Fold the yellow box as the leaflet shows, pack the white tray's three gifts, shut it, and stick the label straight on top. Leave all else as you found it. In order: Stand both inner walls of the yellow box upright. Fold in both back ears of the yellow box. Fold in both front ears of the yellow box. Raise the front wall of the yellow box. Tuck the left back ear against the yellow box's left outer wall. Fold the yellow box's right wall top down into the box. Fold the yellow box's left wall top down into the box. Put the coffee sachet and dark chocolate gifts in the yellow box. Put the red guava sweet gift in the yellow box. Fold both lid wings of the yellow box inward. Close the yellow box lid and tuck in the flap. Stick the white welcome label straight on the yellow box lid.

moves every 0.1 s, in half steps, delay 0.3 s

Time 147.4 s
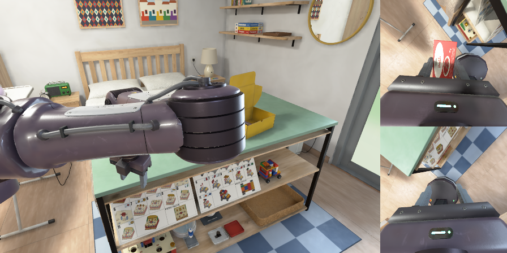C527 R456618380491597523592517465062e511534311 L307620432508598520593500463051e257543366

B510461518
B511458519
B511455520
B512452521
B513448520
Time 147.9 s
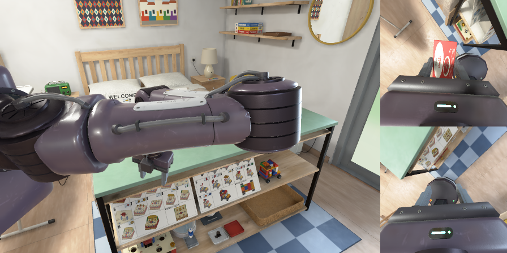C527 R472618382489597522594517471062e530534316 L320620425506598520595500469051e274543356

B515444521
B515444525
B516444527
B517443529
B517440530
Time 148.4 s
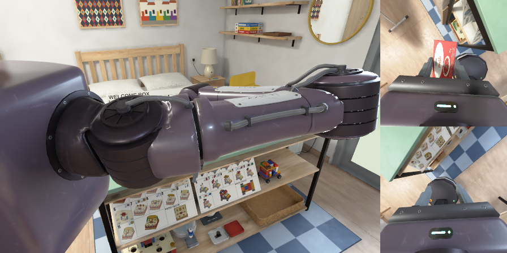C527 R496618386487597521596518478062e557533331 L342619416504598521597501477051e299543347

B516438529
B516436528
B517434529
B517432530
B518430531
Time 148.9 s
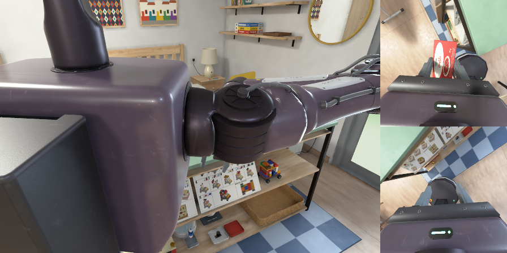C527 R521618396485597520598517489062e588532350 L364620408502598521599500488051e331544331

B519429532
B519429532
B518429532
B519428532
B519428532
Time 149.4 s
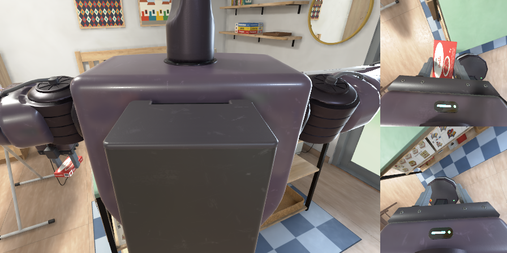C527 R551618409483597517598518501062e622532371 L393619403499598521600501500051e368544323

B519428532
B519428533
B520427533
B520427532
B519429532
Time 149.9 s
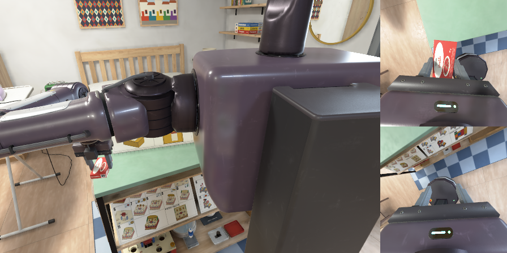C527 R579618427481597515598517513062e654532397 L423620401497598521599501513051e409544318

B518430532
B518430532
B518431531
B518432530
B518433530
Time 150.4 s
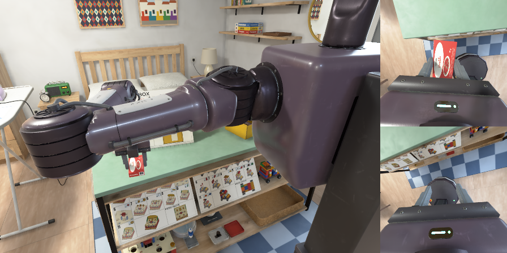C527 R605618448479597513595518525062e683532428 L453620403494598520597501525051e450544319

B519436531
B519438531
B518439529
B516440526
B514442524
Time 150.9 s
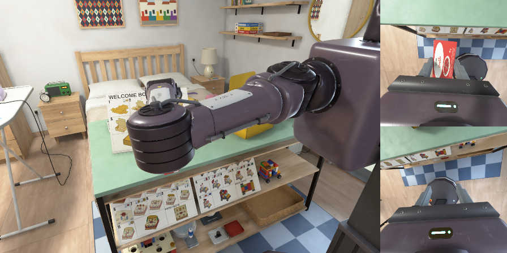C527 R626617468478597511592517536062e707532459 L481619406492598520593500536051e487543325

B513444524
B512446523
B511449522
B511453521
B511455520
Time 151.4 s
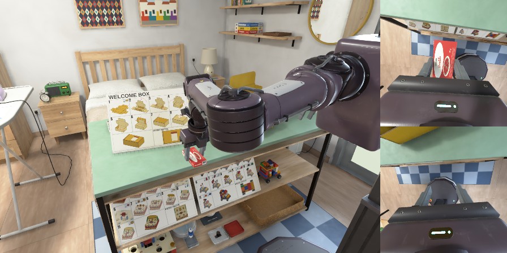C527 R642618492477597508587517545062e725533490 L505620415490598518589501545051e517543336

B511457519
B510460518
B509464517
B508467515
B508469513
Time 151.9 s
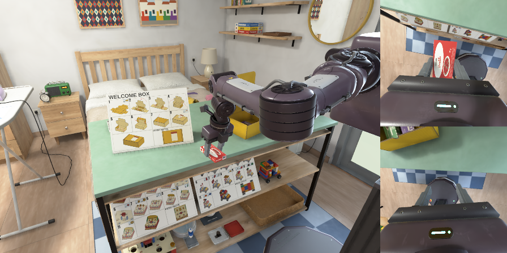C527 R654618509476597506584517552062e736533514 L522620422489598518585501552051e542543344

B507472512
B506476511
B505480509
B504483508
B503486506
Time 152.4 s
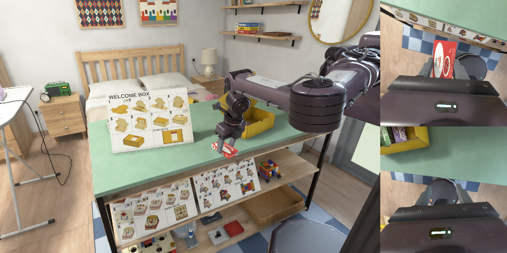C527 R661618522476597505581517556062e743533532 L534620428488598517582501557051e559543351

B502490505
B502494503
B501497501
hold
hold
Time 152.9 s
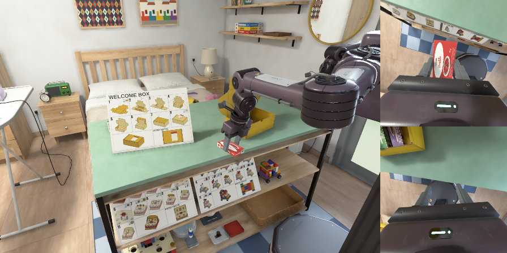C527 R664618528476597504579517558062e746533541 L539620430487598517581501559051e567543355

hold
hold
hold
L512504536500502500500
L526504568500506500500
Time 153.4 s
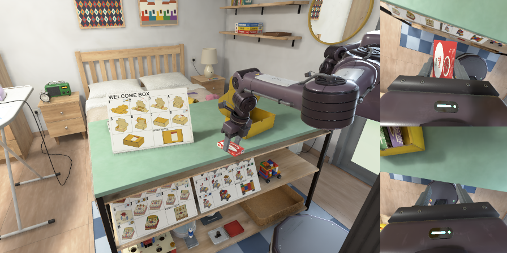C527 R664618528476597504579517558062e747533542 L539620431487598517581500559051e567543356

L535506591499510499500
L543506603499510499500
R499504504 L546506609500510500500
L544504608500510500500
L544504608501510499500e470486576
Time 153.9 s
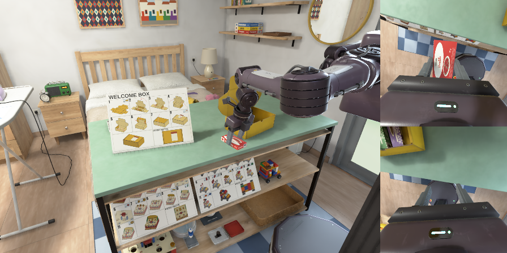C527 R663618528476597504579517558062e746533542 L546620446488598517584501554051e559541365

L546506606501510499500e474482586
L543506606500510500500
L544506608500510500500
L544506608500510500500
L544506608500510500500
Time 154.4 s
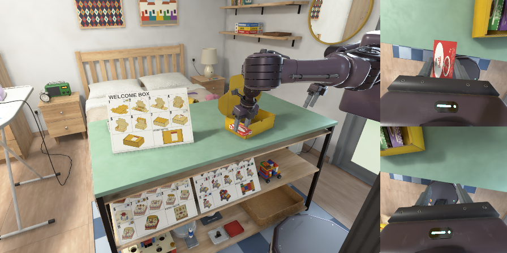C527 R664618528476597504579517558062e746533542 L559621475490598518589501546051e545537396

L546506606501508499500e514490590
L550506605501506499500e523486590
L554506603500502500500
L558508599500498500500
L561508599500496500500
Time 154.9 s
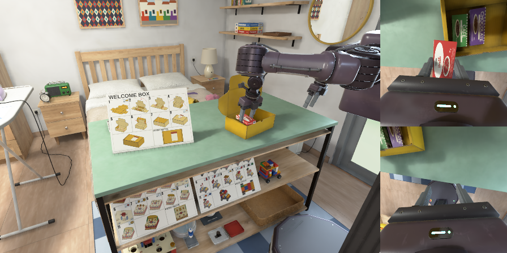C527 R664618528476597504579517558062e747533542 L572622504492598519592500539051e546536428

L561510599500494500500
L563510600e562496580
L561514596501494501500e566492570
L549536582501490501500
L536562564500484500500
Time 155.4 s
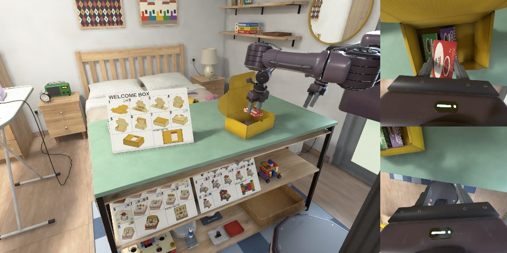C527 R664618528476597504579517558062e747533542 L590624531491598518591501541051e560538457

L517584538501480499500
L503598514501480499500
L499590507500486500500
L503570508500494500500
L503548508500498500500e501506499
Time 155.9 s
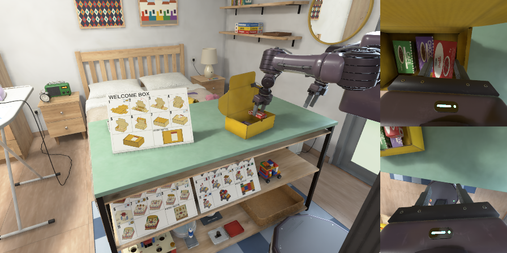C527 R664618528476597504579517558062e747533542 L601638547489598517585500553051e580546474

L500530506
L497522506
L497526506500500497510
L497526506500500497507
hold
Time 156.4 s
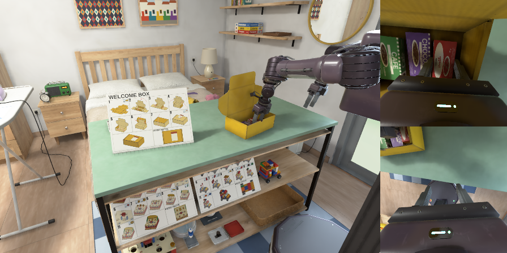C527 R664618528476597504579517558062e746532542 L602650548487598517582502557051e587555476

hold
R492502506500498500472 L494520503
R471494519503482497500 L493494502501502496500
R449484534503466494500 L490462499501508496500
R432476546504454493500 L489426500500514497500
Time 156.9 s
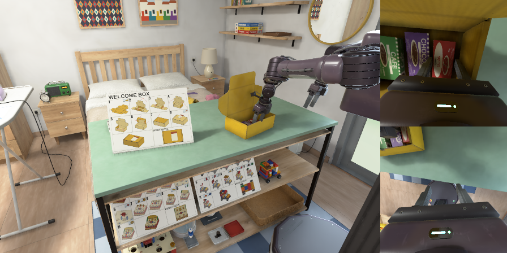C527 R664618528476597504579517559062e746533542 L602650548486598517582502557056e588555477

R424472552505446491500 L489408495499520499476
R423472556505444491500e435460513 L477410487497530500500e438424467
R420472556505444491500 L457422476494538500500e433426454
R420472556505444491500 L439440462492544500500e432436444
R420472556505444491500 L428454457490546499500e434446438
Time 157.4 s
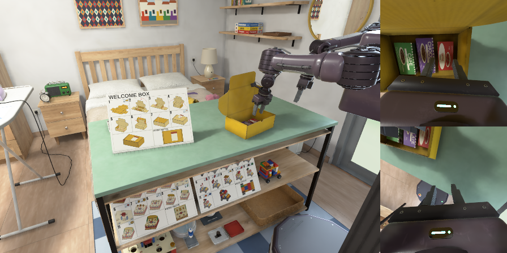C527 R648612539481598499551511585034e731528548 L600632546490598519589501546038e579546473

R420472559505444491500 L422460454490548499500e438446431
R420472562505444491500 L424458453492548500500e445452432
R426472567505442491500 L425458454490548502500e455440431
R432470573505442491500 L424458456490548502500e467432436
R443472578505444491500 L424458453489548500500e471438434
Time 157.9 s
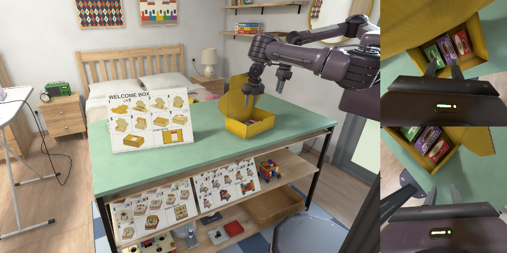C527 R627603555490599495500505600034e704519549 L582616535496599515600503504034e565532461

R453476579505448494500 L422456457490550499500e475446436
R465482569504460496500 L420458471492552500500
R476488557503472494500e475482474 L420458491490554502500
R487498540501486496500e504474490 L426464524489554503500
L435472549490552502500
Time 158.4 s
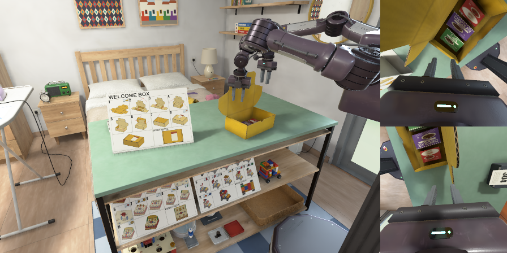C527 R612594573499600497450502587034e673515538 L561603521501600508590503457034e558519450

L449480554492542500500
R498506514 L460488542493530502500
L471498525496514502500
hold
hold
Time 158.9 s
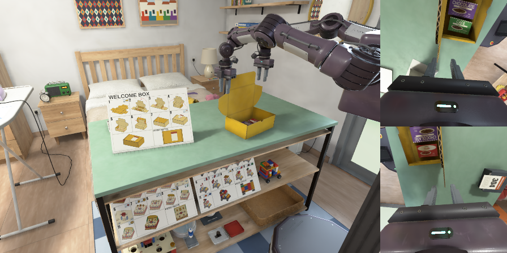C527 R611593578501600499442501581034e664517532 L545593528501600500562499422034e570517463

hold
L490504510499500499500
R500506511499500499500 L496504510 B501501499
R505506510 L502504507 B503504499
R507504507 L506504503 B505507498
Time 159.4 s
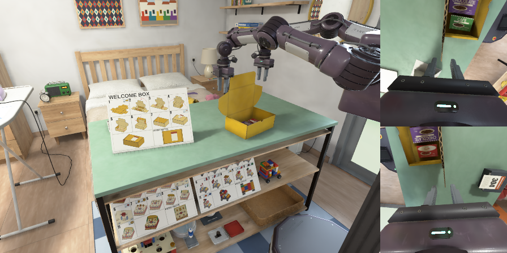C527 R610592577500600499442501581034e664517532 L543593529500600499559499419034e575519467

R506504505499500499500 L506506500499498499500 B507508497
R507504504 L508506500 B508509497
R513506504499498499500 L513504501499498499500 B509510497
R516506504 L517504499 B509511497
R513504504 L514504500499498499500 B508510497
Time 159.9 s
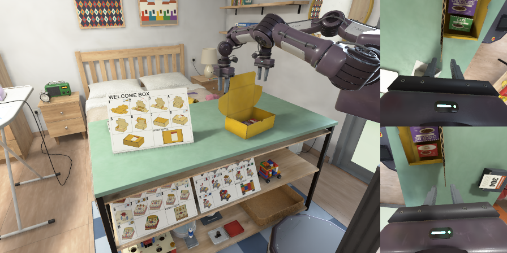C527 R611592577500600499442501581034e665515534 L544592529500600499558499419034e570517465

R510504504 L510504501499498499500 B506508497
R507504504499500499500 L507504501 B504505498
R506504505 L504504504 B502503499
hold
hold
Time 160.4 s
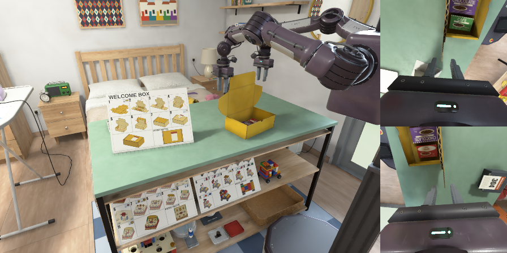C527 R610592577501600499442501581034e666512538 L543592529501600499558499419034e560514463

hold
hold
hold
R493526510499502499500 L488526513499502499500
R493548513499504499500 L485548519
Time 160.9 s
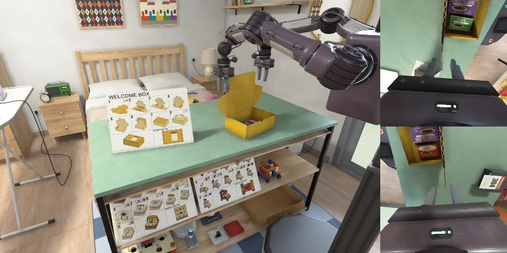C527 R611592577501600499442501581034e667512538 L544592529500600499558499419034e559514463

R493560513 L488558516
R495558509 L492558512
R497546506 L495548506
R499532504500500500466 L496532504499500499466
R497518506 L494518503
